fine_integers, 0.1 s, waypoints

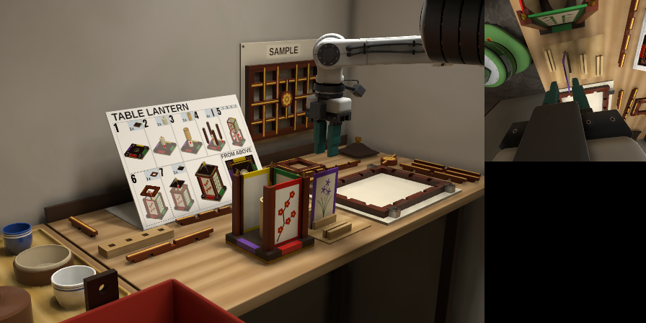R 501 -459 194, 0 1 -100, 76 -65 0, 28. Base. Camera 529 757 511, 13 -95 -28, -99 -14 0
50056,-45936,19448,-28489,-13086,-93,2791,0,0,0

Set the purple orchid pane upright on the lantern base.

49695,-46557,17860,-28519,-13108,-52,2868,-8,38,2
